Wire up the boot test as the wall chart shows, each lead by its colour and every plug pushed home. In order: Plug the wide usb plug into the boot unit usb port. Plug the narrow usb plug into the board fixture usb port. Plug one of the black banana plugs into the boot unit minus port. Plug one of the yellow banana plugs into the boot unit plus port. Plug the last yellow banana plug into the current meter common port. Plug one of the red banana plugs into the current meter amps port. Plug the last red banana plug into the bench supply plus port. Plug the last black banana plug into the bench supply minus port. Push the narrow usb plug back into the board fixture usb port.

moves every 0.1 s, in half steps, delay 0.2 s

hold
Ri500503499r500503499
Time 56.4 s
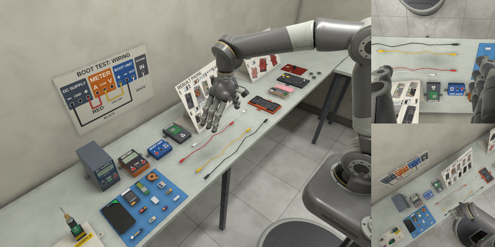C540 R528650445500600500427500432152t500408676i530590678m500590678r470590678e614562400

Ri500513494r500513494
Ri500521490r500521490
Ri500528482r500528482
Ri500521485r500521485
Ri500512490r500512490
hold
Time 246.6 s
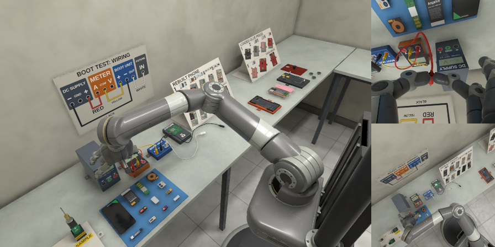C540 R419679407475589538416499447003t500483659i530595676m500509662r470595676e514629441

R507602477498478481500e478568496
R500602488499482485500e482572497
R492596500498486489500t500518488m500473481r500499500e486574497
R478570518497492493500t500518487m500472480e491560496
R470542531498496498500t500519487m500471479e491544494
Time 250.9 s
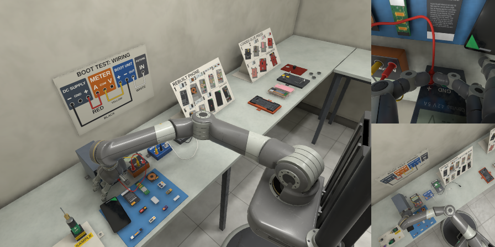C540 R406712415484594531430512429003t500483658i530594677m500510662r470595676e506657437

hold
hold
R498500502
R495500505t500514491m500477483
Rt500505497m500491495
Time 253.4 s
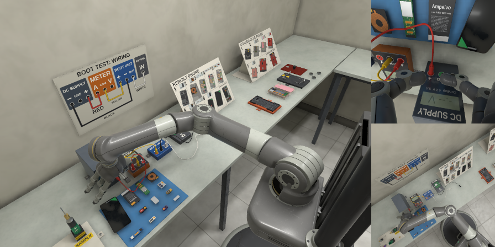C540 R410701409484593532430512429023t500475658i530624658m500522660r470622660e506648437

hold
hold
Rr500503497
R500496500t500501499m500499500
R502490498
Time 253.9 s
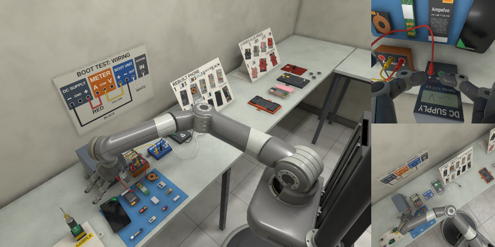C540 R410701409484594532430512429023t500475658i530624658m500522660r470621660e506648437

R505478497500502500500r500503497
R507468497500506498500t500501500
R522456502498514498500e502462498
R542446512498526498500r500503497
R566444527500538498500
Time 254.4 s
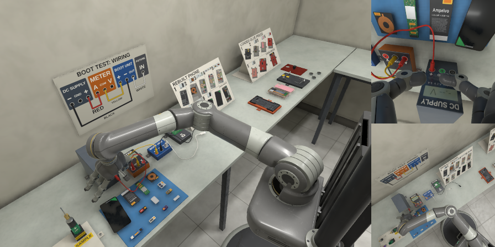C540 R412695409486594532428513432022t500476658i530624658m500521660r470619662e507641437

R586450539501546496500r500503497
R596458549501552496500r500507494e562412524
R601466558502556498500e571418524
R602476563502556500500e575424523
R602482565504556501500e578430519
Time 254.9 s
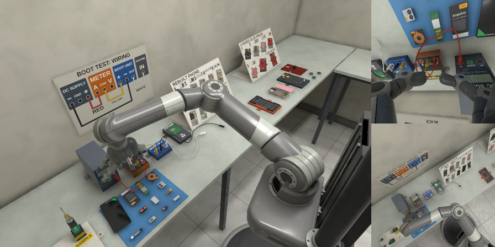C540 R434682418500593535407513466021t500477658i530624658m500521660r470619662e522618443

R599488568504558501500e577436513
R598492570504558501500e577444511
R596496574504558501500e576452509
R594500573506558503500e574458506
R591504575506556503500e575464504
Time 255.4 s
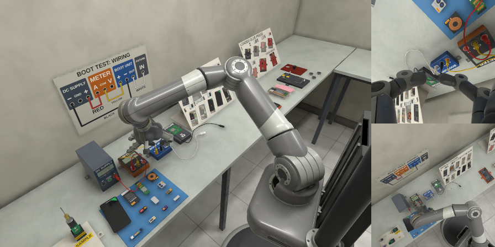C540 R462678437516592535402510519021t500477658i530624658m500521660r470625657e544602448

R591508577506556503500e571470502
R587510578506556503500e567476501
R585512578506556503500e563482502
R584514580506556503500e559488501
R582518581505556505500e555492502
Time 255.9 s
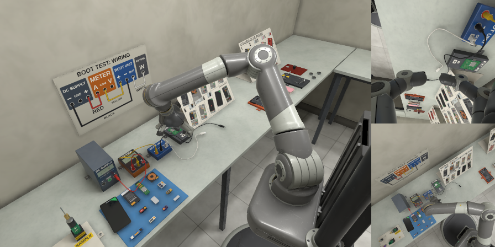C540 R487680458529592527427503568021t500477658i530624658m500521660r470625657e564594449

R580520583505554505500e550498504
R579524585506554503500e544504506
R577528586506556503500e539510510
R577532588506554503500e536516513
R575536588506554503500e533524517
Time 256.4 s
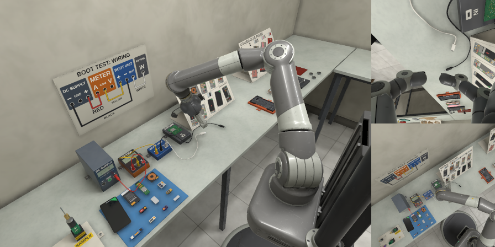C540 R510686481537592513473497596021t500477658i530624658m500521660r470625657e578595450

R572542589505554505500
R566548588505548505500
R560554581504544503500
R547554564504534501500
R527550542504522501500e508540522
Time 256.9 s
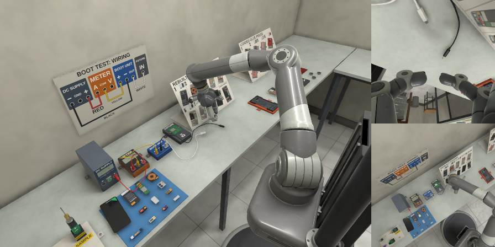C540 R530697505536593497524493597021t500477658i530624658m500521660r470625657e584604457

R512542521504510501500
R503532507502502500500
R498522500
R498514500
R500508500
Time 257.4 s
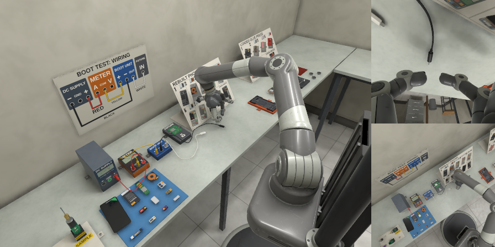C540 R536709513535593493539492592021t500477658i530624658m500521660r470625657e585612461

hold
hold
hold
R498520500500502502500
R498540500500506502500
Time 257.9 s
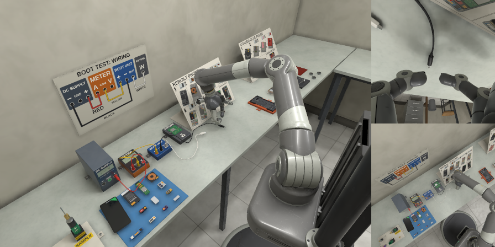C540 R536711513535593494538492592021t500477658i530624658m500521660r470625657e585612461

R498548500500506500500
R498544500
R498534498502502500500
R500522498
R500516500
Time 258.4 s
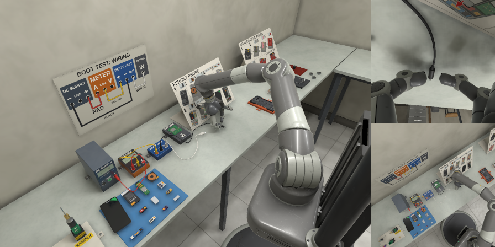C540 R535722513534594492542492590021t500477658i530624658m500521660r470625657e584618464

R500512500
R500508500
hold
R500508500500500500500t500503501m500495500
hold
Rm500495500
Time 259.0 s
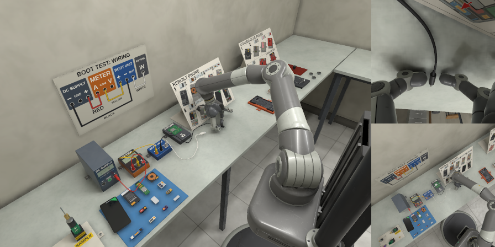C540 R535724513534594492542492591020t500477657i530624658m500521660r470625657e584619464

R502506502t500503501m500495500
Rm500495500
Rm500495500
Rt500503501m500495500
Rm500495500
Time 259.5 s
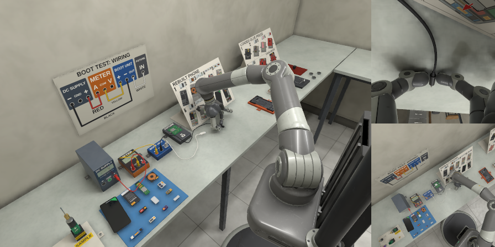C540 R535724513533594492542493591009t500481656i530624658m500514660r470625657e584619464

Rt500501500m500496497
Rt500507497i500498502m500486491r500497503
Rt500513492i500494505m500477483r500493506
Rt500515491i500490508m500475482r500491508
R502502500t500517491i500491507m500474482r500492507
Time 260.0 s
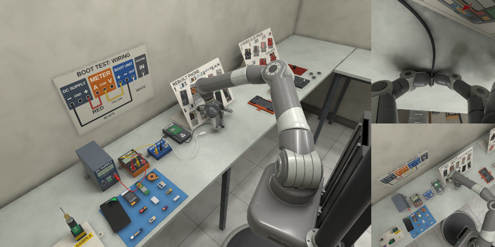C540 R535724513533594492542492591005t500482656i530623659m500510659r470624658e584619464

R502496500i500492506r500492506
R502490500i500492506r500492506
R502486498t500517490i500492506m500473481r500494504
R500480500t500515490i500492505m500475482r500494504e505494497
R500472500t500512492i500492505m500479486e505492497
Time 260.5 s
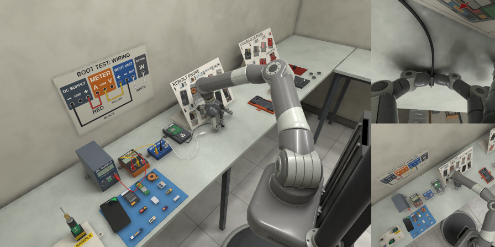C540 R535723513534594493542492590004t500483657i530613666m500511660r470611668e584618463

R500466500t500509495i500492505m500484491r500493504
R500464500t500507496i500492505m500487492r500495503
R500474500i500494503
Ri500498501r500498501
R500498500
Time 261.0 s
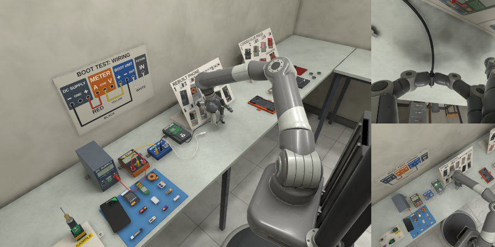C540 R535715513534594493542492590004t500483658i530602674m500510661r470603673e585614462

Ri500499500
hold
R500496500i500499500r500499500
R500488500i500498501
R500470500500498500500
R498448498504496501500i500497501r500497501
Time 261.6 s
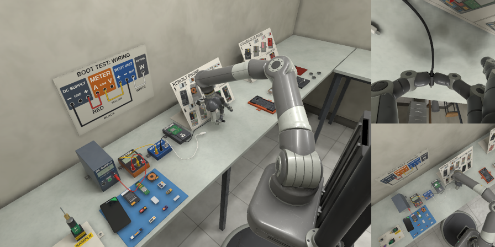C540 R535713513534594492542492590004t500483658i530598675m500510661r470601674e585613461

R495424493508490502500
R491406486510482502500t500508495r500496502e519442465
R483396482512476502500
R478396477514474501500i500499500m500486492r500497501
R473400472514472501500t500510493m500483489
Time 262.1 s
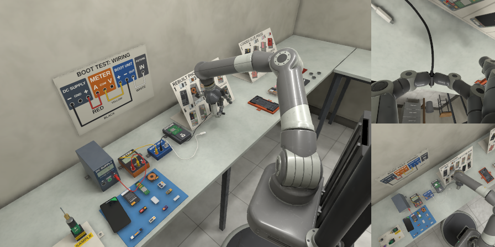C540 R534694511533594503532486594004t500483658i530595676m500510661r470597675e589599453

R470402468513470498500t500509495m500486492r500498501e510444451
R466406465513470496500e505450454
R461410460513468496500t500510494m500483490e499454453
R454412454511466494500i500499501m500484490e493458454
R452416452510466492500m500483489e488462457
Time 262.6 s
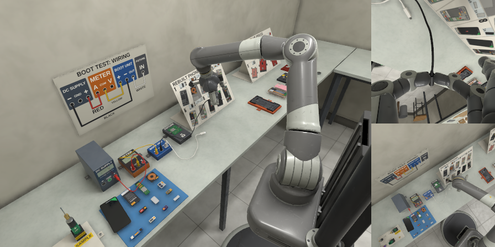C540 R525666503529592525504473596004t500483658i530594676m500510661r470594677e591583439

R448422451510466492500t500512492i500500501m500481487e485466462
R445428449508466491500t500514491i500501500m500478485r500500499e484472466
R444434444506466491500t500512492i500500499m500481487e479476470
R440440441506466489500t500514491m500478485e474480475
R438446441506466489500t500515490m500476483r500501500e469484480
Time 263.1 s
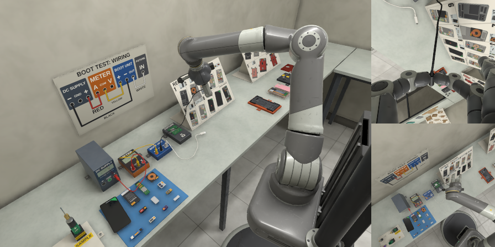C540 R511643490524587543470465588004t500483657i530594677m500510661r470593677e587574428

R435452438504466489500t500517489i500501500m500473481e467488483
R433458436502466488500e461492488
R431464436500466488500t500518488m500472480e457496492
R429470437500466488500e454498495
R426474439500466488500e449502498
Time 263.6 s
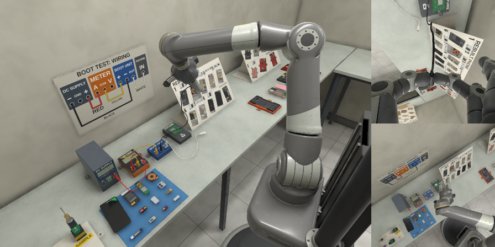C540 R492630472517583554438466571004t500483658i530595676m500510661r470595676e577571424

R424478438500466488500e445506500
R424480440498466487500e443510501
R424484440496466487500e440512505
R422486442496464487500e436516506
R419488444496464489500e434522503
